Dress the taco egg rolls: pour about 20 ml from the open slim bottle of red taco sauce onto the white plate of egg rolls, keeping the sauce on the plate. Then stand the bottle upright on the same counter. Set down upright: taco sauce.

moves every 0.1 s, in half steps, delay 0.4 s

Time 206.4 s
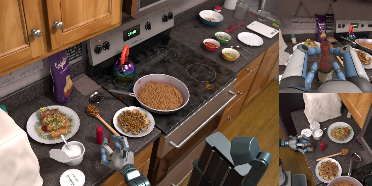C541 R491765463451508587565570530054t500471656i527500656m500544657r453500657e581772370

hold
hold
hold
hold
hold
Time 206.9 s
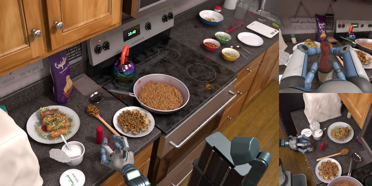C541 R491765463451508587565570530054t500471656i527500656m500544657r453500657e581772370

hold
hold
hold
hold
hold
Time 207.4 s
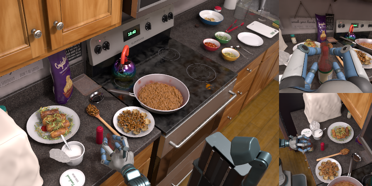C541 R491765463451508587565570530054t500471656i527500656m500544657r453500657e581772370

hold
hold
hold
hold
hold
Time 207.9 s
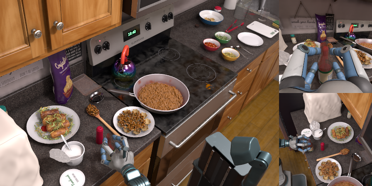C541 R491765463451508587565570530054t500471656i527500656m500544657r453500657e581772370

hold
hold
R500492500
R500480500
R497456501
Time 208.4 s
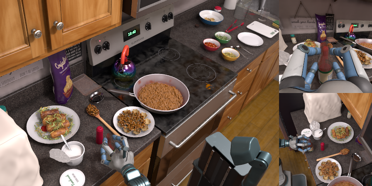C541 R491765463451508587565570530054t500471656i527500656m500544657r453500657e581772370

R494434504
R486414507499500502500
R475400511
R461400520503498497500
R449408530509496495500
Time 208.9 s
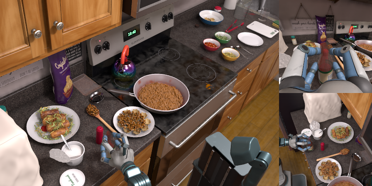C541 R491759463451509586565570530054t500471656i527500656m500544657r453500657e580771370

R438424540517492492500
R432442544521486487500
R430464548523480482500
R434480549524478480500e447504525
R437496548524476480500
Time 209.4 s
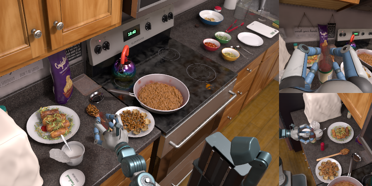C541 R480734470449507585567566535054t500471656i527500656m500544657r453500657e563762378

R440504545522474479500
R444512547521474477500
R446516546520476476500
R446522546520476476500
R446524546519476473500
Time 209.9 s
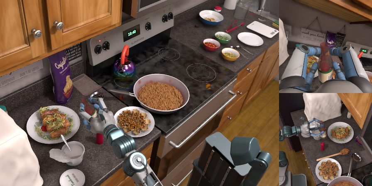C541 R462729482434502575568545558054t500471656i527500656m500544657r453500657e549762387

R448528547519478473500
R450530543519480473500
R453532542518480471500
R454534543518482471500
R456538544518484471500
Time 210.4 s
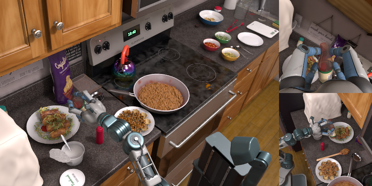C541 R449734494422507563563520575054t500471656i527500656m500544657r453500657e541760400

R458538540518484471500
R461540537517486468500
R466540537517488468500
R467538534518490471500
R470538533519492471500
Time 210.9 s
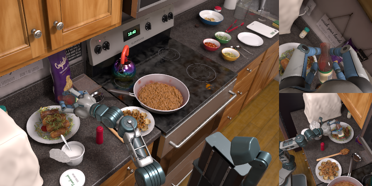C541 R437744505417520552551493585054t500471656i527500656m500544657r453500657e533756418

R474538528519494471500
R479536523519496473500
R490524513522498475500
R495510502527498479500
R500500496528500482500
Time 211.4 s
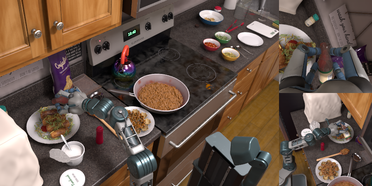C541 R428756515420536549536464586054t500471656i527500656m500544657r453500657e524757434

R500502496526502481500
R498502495525502483500
R498502495522500486500
R499502497519500487500
R499500497516500490500
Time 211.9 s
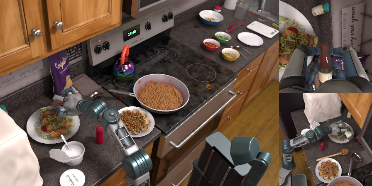C541 R426760517427540556526441576054t500471656i527500656m500544657r453500657e520758431

R500500496512500492500
R501500498507502494500
hold
R500498500500500500500
R502496501496500505500
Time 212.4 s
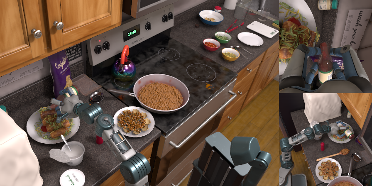C541 R426760516431538562519427566054t500471656i527500656m500544657r453500657e519758427

R502496501490500507500
R503496503484500510500
R503496503480500515500
R503494503477500516500
R504494502477498516500
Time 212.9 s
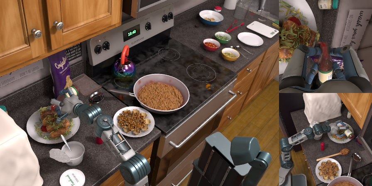C541 R426760516432538562520428567054t500471656i527500656m500544657r453500657e519758427

R503494503477498516500
R503496503477500516500
R502498501482500512500
R502498501490500508500
R500498500496500505500
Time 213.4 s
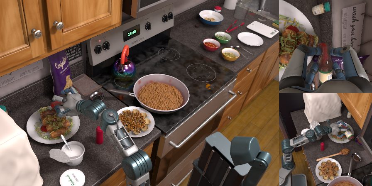C541 R426759517425540553529448580054t500471656i527500656m500544657r453500657e521758433

R500498500
hold
hold
hold
R504492495498500504500
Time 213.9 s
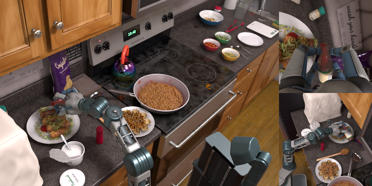C541 R426759517423540550533458585054t500471656i527500656m500544657r453500657e522758435

R509484491494500508500
R516472483490502517500
R522464475485506524500
R530458467482508529500
R533454465482510531500
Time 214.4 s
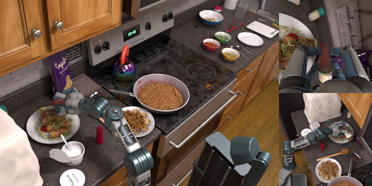C541 R427758516422539549534460585054t500471656i527500656m500544657r453500657e522757435

R537454462483510532500
R539456458483512532500
R544458456484514530500
R545460454484516530500e525506426
R546462455484516530500
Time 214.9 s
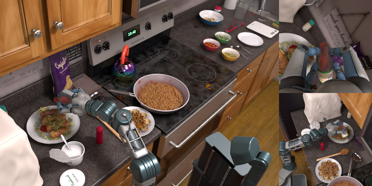C541 R433748509417526549546483587054t500471656i527500656m500544657r453500657e529756428

R547466453483518528500
R551468455483520528500
R550470452483520528500
R552472453484520526500
R555476455482522525500
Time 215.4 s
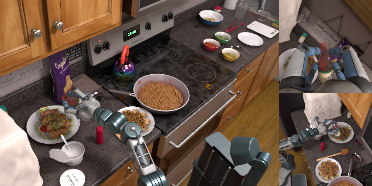C541 R446737496420509559560513579054t500471656i527500656m500544657r453500657e538758406

R557480451480524524500
R557484451481524522500
R560492450481524522500
R563500452479524521500
R566510451478524521500
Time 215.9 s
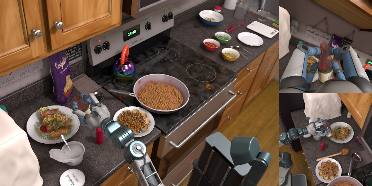C541 R460730484431501572566540563054t500471656i527500656m500544657r453500657e547762389

R568524452477522518500
R569546454478516514500
R566566460482512512500
R556584468
R543596478495504502500e561532471
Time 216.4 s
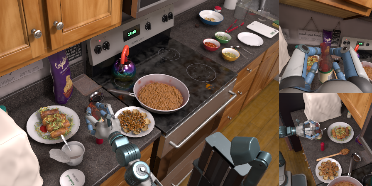C541 R477731472446504584566563540054t500471656i527500656m500544657r453500657e561762379

R527598488
R515590491
R508570497
R504548500
R502528501
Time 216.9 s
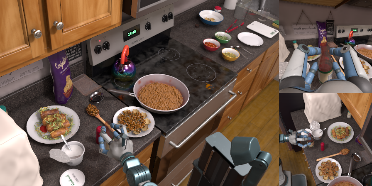C541 R490753464450508586564571530054t500471656i527500656m500544657r453500657e577769371

R500514500
R498504499
hold
hold
hold
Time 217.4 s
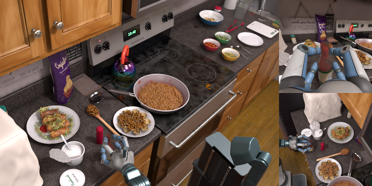C541 R491765463451508586564570530054t500471656i527500656m500544657r453500657e581773370

hold
hold
hold
hold
hold
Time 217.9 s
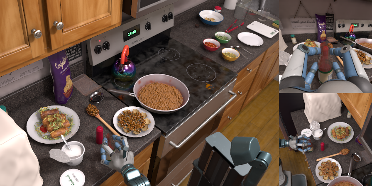C541 R491765463451509586564570530054t500471656i527500656m500544657r453500657e581772370

hold
hold
hold
hold
hold
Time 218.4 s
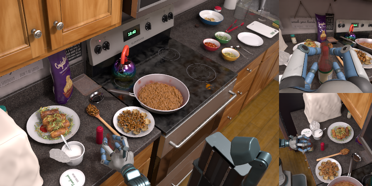C541 R491765463451509586564570530054t500471656i527500656m500544657r453500657e581772370

hold
hold
hold
hold
hold
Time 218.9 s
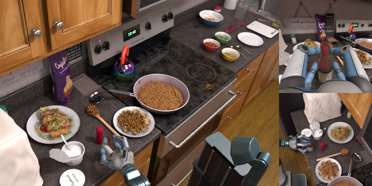C541 R491765463451509586564570530054t500471656i527500656m500544657r453500657e581772370

hold
hold
hold
hold
hold
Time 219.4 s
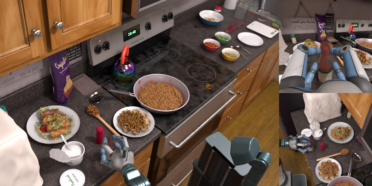C541 R491765463451509586564570530054t500471656i527500656m500544657r453500657e581772370

hold
hold
hold
hold
hold
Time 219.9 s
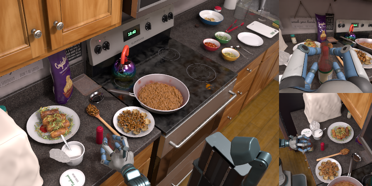C541 R491765463451509586564570530054t500471656i527500656m500544657r453500657e581772370

hold
hold
hold
hold
hold
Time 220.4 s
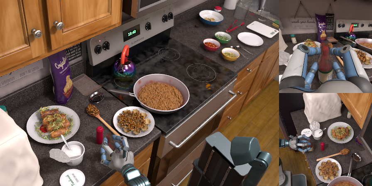C541 R491765463451509586564570530054t500471656i527500656m500544657r453500657e581772370

hold
hold
hold
hold
hold
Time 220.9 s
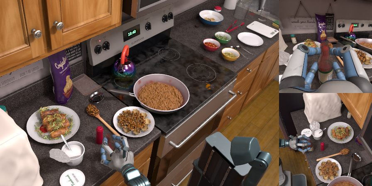C541 R491765463451509586564570530054t500471656i527500656m500544657r453500657e581772370

hold
hold
hold
hold
hold
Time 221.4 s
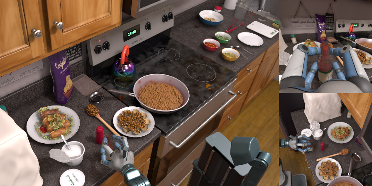C541 R491765463451509586564570530054t500471656i527500656m500544657r453500657e581772370

hold
hold
hold
hold
hold
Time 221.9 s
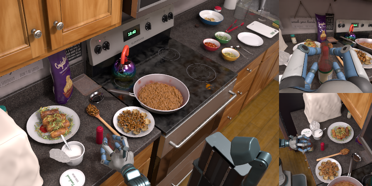C541 R491765463451509586564570530054t500471656i527500656m500544657r453500657e581772370

hold
hold
hold
hold
hold
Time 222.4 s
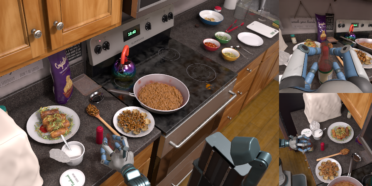C541 R491765463451509586564570530054t500471656i527500656m500544657r453500657e581772370

hold
hold
hold
hold
hold
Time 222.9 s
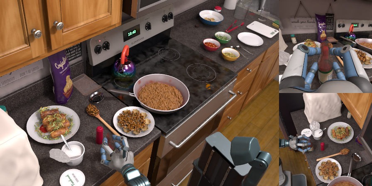C541 R491765463451509586564570530054t500471656i527500656m500544657r453500657e581772370

hold
hold
hold
hold
hold
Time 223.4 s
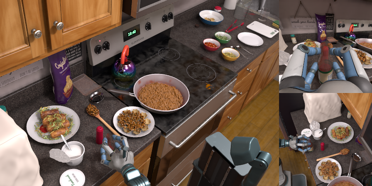C541 R491765463451509586564570530054t500471656i527500656m500544657r453500657e581772370

hold
hold
hold
hold
hold
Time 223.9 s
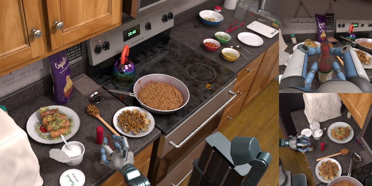C541 R491765463451509586564570530054t500471656i527500656m500544657r453500657e581772370

hold
R500502500t500519491i471500484m500468488r532500489
Rt500505498i493500497m500492498r508500498
Rt500499500i501500500m500501500r499500500
Rt500497500i503500500m500503500r497500500
